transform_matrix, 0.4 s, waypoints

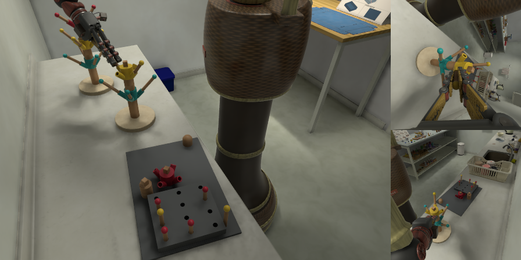R 552 45 249, -52 54 -66, -46 48 75, 10. Base. Camera 385 1003 697, -11 -75 -65, -99 15 -1
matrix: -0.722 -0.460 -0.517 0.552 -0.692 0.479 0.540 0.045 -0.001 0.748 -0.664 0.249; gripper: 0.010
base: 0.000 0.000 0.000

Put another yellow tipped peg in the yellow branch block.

matrix: -0.380 -0.760 -0.527 0.549 -0.844 0.051 0.535 0.048 -0.380 0.648 -0.661 0.244; gripper: 0.006
